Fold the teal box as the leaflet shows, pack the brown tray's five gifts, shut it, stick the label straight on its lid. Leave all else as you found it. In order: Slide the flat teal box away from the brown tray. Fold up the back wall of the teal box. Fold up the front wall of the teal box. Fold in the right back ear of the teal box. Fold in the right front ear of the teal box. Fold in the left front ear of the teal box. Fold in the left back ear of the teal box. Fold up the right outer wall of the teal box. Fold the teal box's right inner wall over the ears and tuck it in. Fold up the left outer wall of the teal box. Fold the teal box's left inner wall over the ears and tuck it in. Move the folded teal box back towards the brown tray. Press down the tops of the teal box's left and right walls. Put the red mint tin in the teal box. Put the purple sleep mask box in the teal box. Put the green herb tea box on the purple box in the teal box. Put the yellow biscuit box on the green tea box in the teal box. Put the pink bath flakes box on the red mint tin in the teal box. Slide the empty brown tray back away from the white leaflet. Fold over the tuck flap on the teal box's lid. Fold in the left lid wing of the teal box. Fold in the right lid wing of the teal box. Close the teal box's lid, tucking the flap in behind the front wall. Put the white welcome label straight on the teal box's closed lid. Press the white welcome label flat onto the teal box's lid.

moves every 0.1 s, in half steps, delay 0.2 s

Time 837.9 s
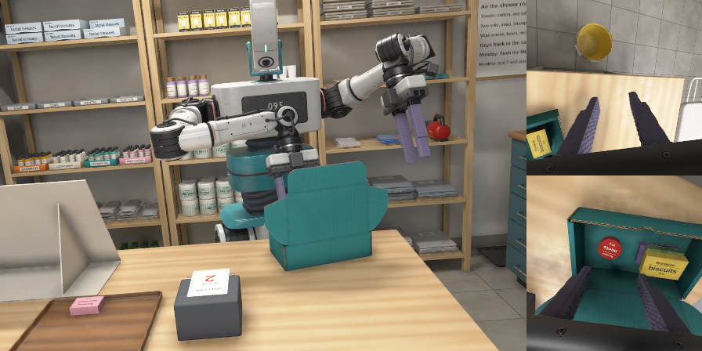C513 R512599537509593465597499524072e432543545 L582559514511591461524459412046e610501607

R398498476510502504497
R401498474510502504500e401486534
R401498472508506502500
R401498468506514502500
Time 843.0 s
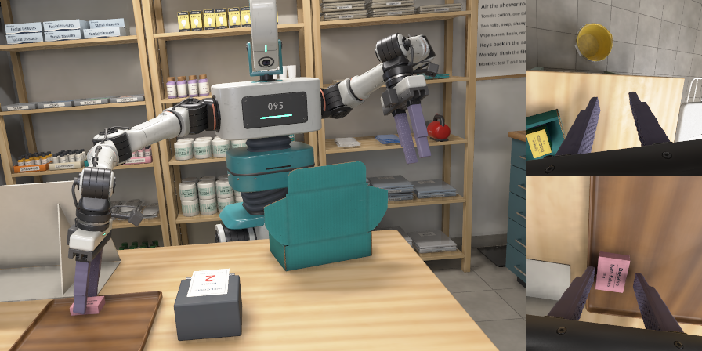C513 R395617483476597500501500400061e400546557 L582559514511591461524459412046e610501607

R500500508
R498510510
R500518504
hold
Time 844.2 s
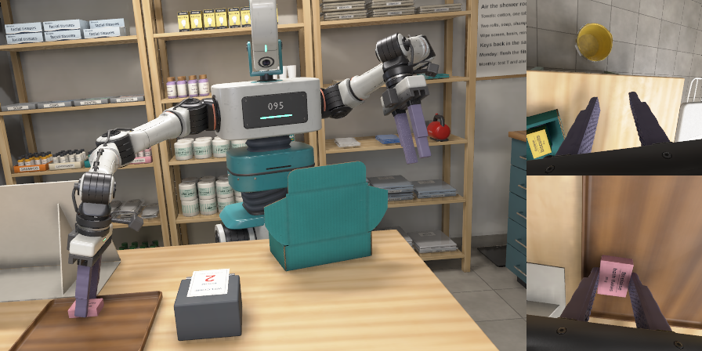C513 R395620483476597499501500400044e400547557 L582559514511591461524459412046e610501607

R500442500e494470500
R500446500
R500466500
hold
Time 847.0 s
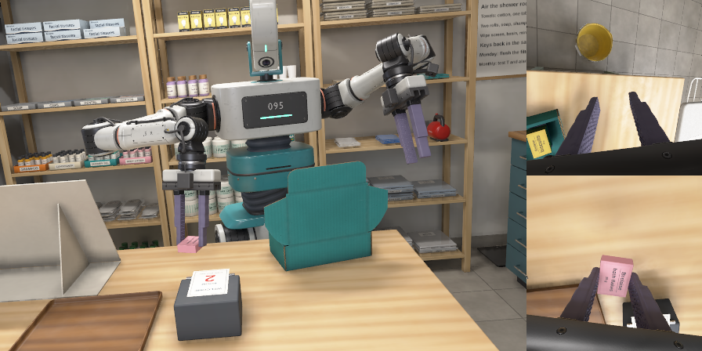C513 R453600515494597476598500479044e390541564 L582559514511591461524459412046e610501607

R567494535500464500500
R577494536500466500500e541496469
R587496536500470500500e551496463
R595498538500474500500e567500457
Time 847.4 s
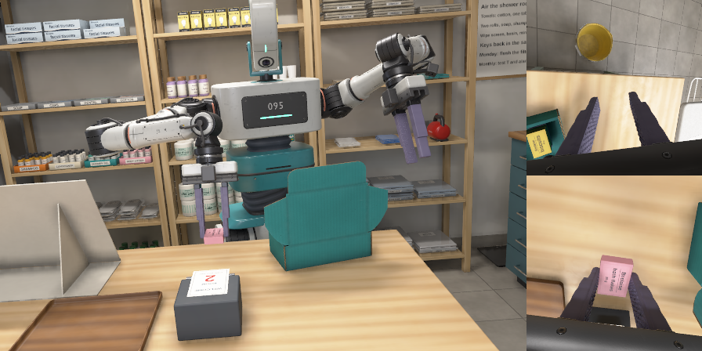C513 R467598523501597476600500507044e395541559 L582559514511591461524459412046e610501607

R599500534500484498500e575502458
R599500528500492498500
R597502526
R598506524
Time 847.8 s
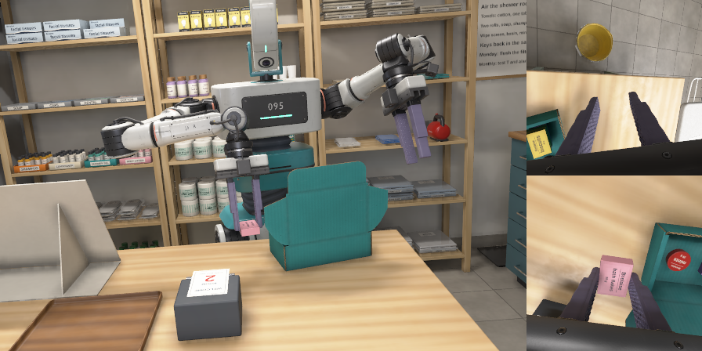C513 R485598530505597476597500523044e407541552 L582559514511591461524459412046e610501607

R596512524
R588522520
R556552507500500498500e550524497
R522576496e512530502
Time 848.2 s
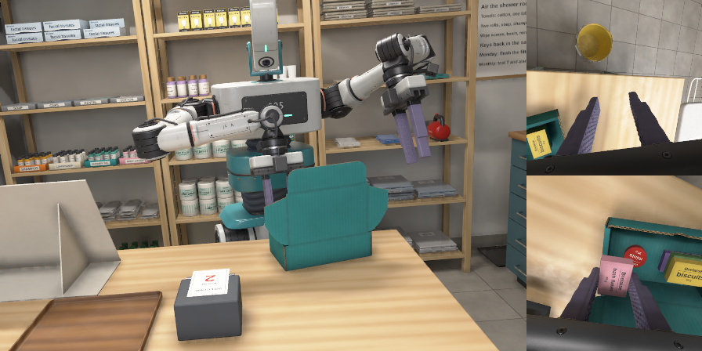C513 R510600537505597476597501524044e434543545 L582559514511591461524459412046e610501607

R504570494
R498546498
R498522500
hold
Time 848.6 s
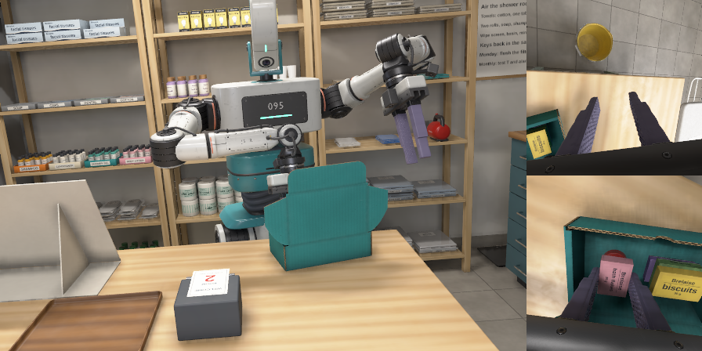C513 R515613536506597477597500524044e436548545 L582559514511591461524459412046e610501607

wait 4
R500498500
hold
hold
hold
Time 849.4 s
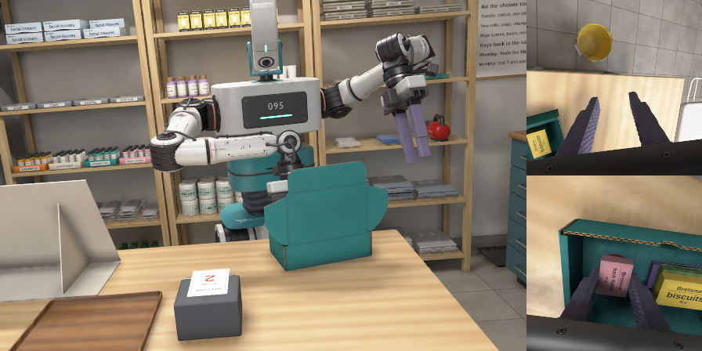C513 R515616536506597476597500524044e436550546 L582559514511591461524459412046e610501607

R500500500500500500514
R500500500500500500510
hold
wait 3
R500476504
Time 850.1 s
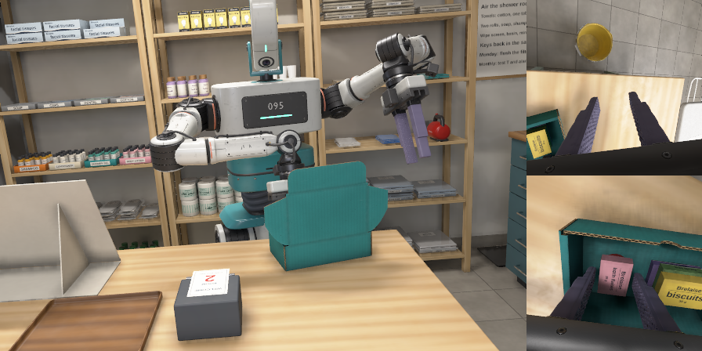C513 R515616536506597476597500524054e436550546 L582559514511591461524459412046e610501607

R498434508
R480420506500500500495
R450436495498500500500
R424460484498500500492
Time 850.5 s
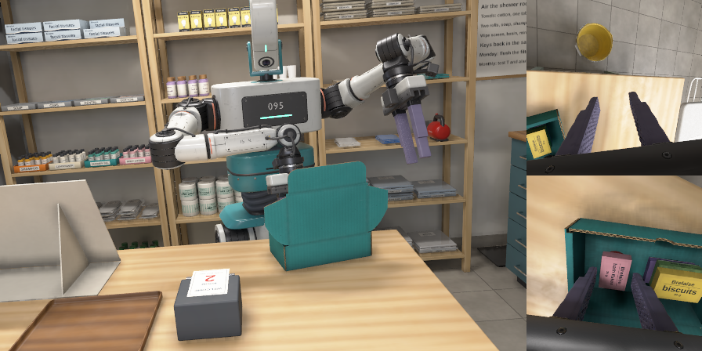C513 R514606537506597476597500524049e434545545 L582559514511591461524459412046e610501607

R408480478498500500500
R403490474498500500493e403486528
R403494472498500500500
R405496470498502500495
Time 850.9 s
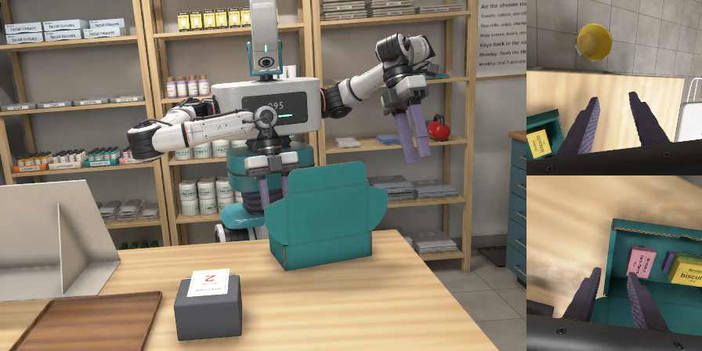C513 R497598534507596474597499524034e414541549 L582559514511591461524459412046e610501607

R407500464498504502500
R411504456498504502497
R415508448500506500500
R417514442502508500500
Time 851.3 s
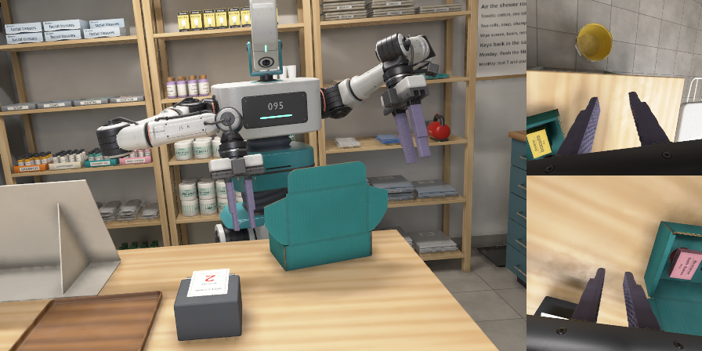C513 R475598526507596472597500522026e396541559 L582559514511591461524459412046e610501607

R423518436502510502500
R427520430502512502500e478496520
R429520430502512500500
R429520430500512500500
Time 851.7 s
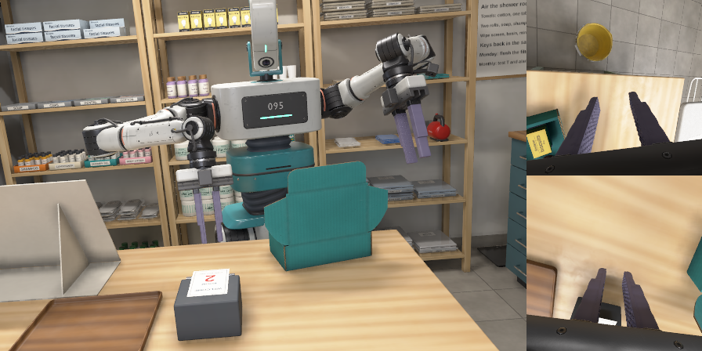C513 R458601513505596474599500516026e388541566 L582559514511591461524459412046e610501607

R431522431500510502500
R431522431502510502500
R432520429502512500500
R447514447500510500500
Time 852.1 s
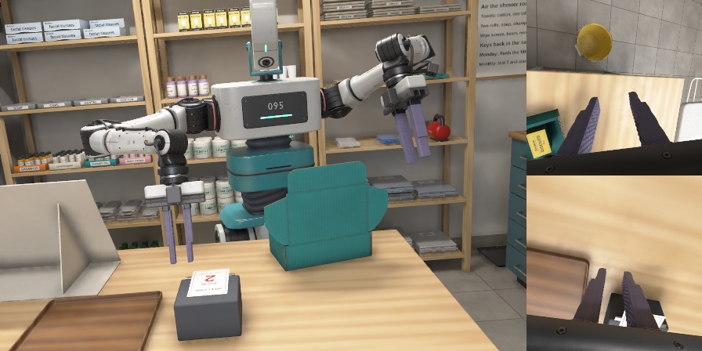C513 R442606497502597475600500508026e387542567 L582559514511591461524459412046e610501607

R477506475
hold
hold
hold
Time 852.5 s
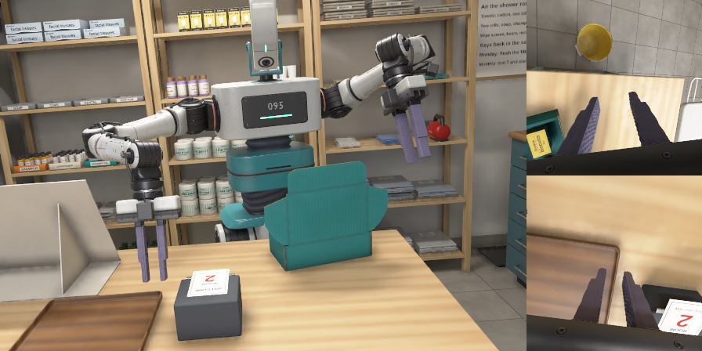C513 R433609488501597476600499502026e388543565 L582559514511591461524459412046e610501607

hold
R498528498
R498552496
R498554496
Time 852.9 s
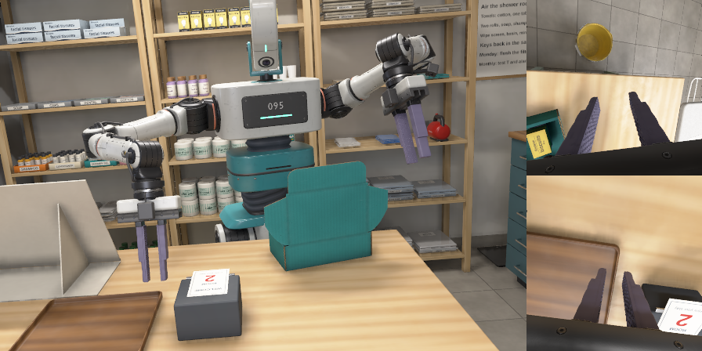C513 R433609488501597475600500502026e388544565 L582559514511591461524459412046e610501607

R500540498500498500500
R500522500
R500506500
hold
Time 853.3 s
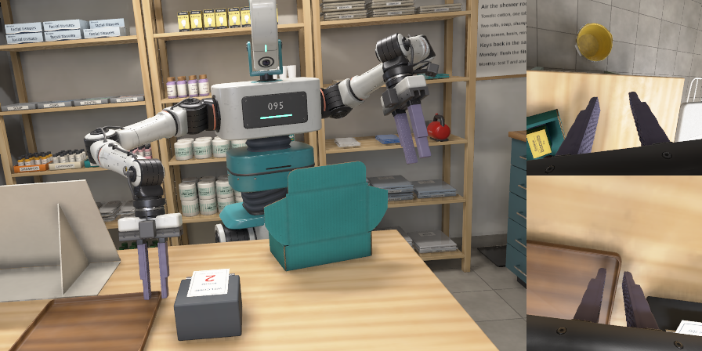C513 R433620487501597476600500503026e389547565 L582559514511591461524459412046e610501607

R500500500500500500474
hold
hold
hold
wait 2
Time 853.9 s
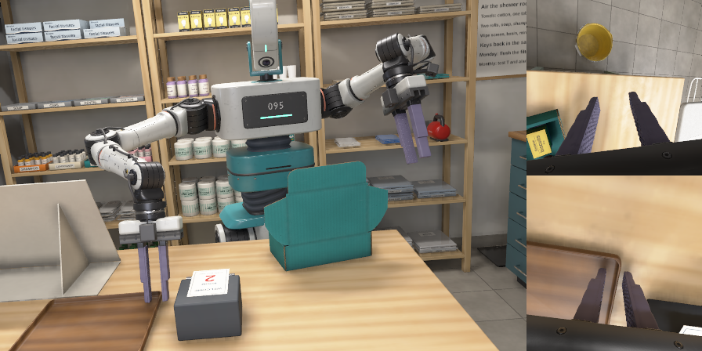C513 R433620487501597476600500503026e389547565 L582559514511591461524459412046e610501607

hold
hold
R500500492e506492492
R500498480
R499498456
